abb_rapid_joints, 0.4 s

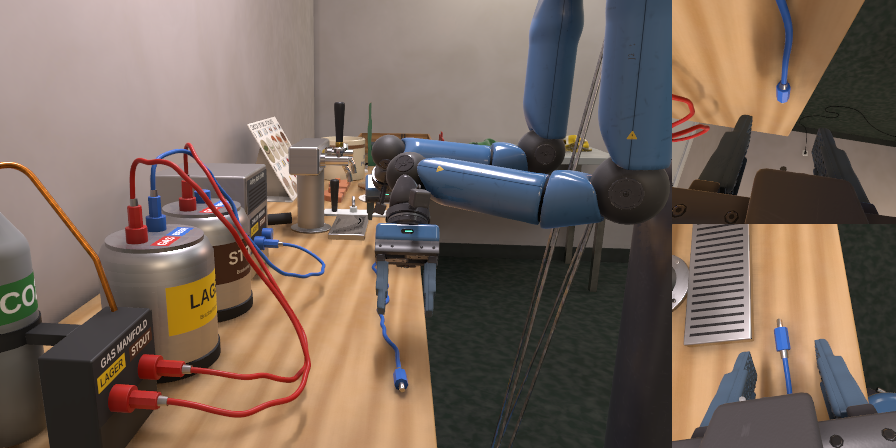R joints 1 -7 102 -40 -90 82, 401 -373 86, 5 -64 -76, -100 -8 0, 55. L joints -23 -10 105 -40 -109 -76, 350 240 93, 1 66 -75, -100 1 0, 57. Torso joints 766. Base. Camera 363 1014 410, 11 -96 -25, -99 -11 0
T_ROB_R: MoveAbsJ [1.2,-6.9,102.1,-40.4,-90.2,82.3], vmax, fine, tool0;
T_ROB_R: g_MoveTo 55.5;
T_ROB_L: MoveAbsJ [-23.3,-9.6,104.8,-39.8,-108.7,-76.3], vmax, fine, tool0;
T_ROB_L: g_MoveTo 57.1;
Set_torso [766.0];
Set_base [0.0,0.0,0.0];

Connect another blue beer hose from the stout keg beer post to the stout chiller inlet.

T_ROB_R: MoveAbsJ [1.7,-7.2,102.3,-40.2,-89.8,81.9], vmax, fine, tool0;
T_ROB_L: MoveAbsJ [-23.9,-9.7,105.0,-40.0,-109.3,-75.9], vmax, fine, tool0;
Set_base [2.5,4.6,0.1];
